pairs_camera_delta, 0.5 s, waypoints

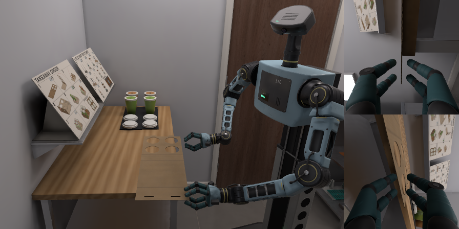R 84 160 1508, -99 13 4, -13 -97 -20, 19, tips 19 -17 131, 19 18 131, -19 18 131, -19 -17 131. L 64 339 1095, -100 0 -5, -2 93 37, 20, tips 19 18 131, 19 -18 131, -19 -18 131, -19 18 131. Base. Camera 717, 2 -93 -37

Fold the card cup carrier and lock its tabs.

R: position x=-38 y=+14 z=+2 rotation rx=+9.6 ry=-5.2 rz=+7.3 grip=+1 thumb thumb_x=+0 thumb_y=+0 thumb_z=+0 index index_x=+0 index_y=+0 index_z=+0 middle middle_x=+0 middle_y=+0 middle_z=+0 ring ring_x=+0 ring_y=+0 ring_z=+0 | L: position x=+0 y=+0 z=+0 rotation rx=+0.0 ry=+0.0 rz=+0.1 grip=-1 thumb thumb_x=+0 thumb_y=+0 thumb_z=+0 index index_x=+0 index_y=+0 index_z=+0 middle middle_x=+0 middle_y=+0 middle_z=+0 ring ring_x=+0 ring_y=+0 ring_z=+0 | base forward=+0 left=+0 turn_left=+0.0
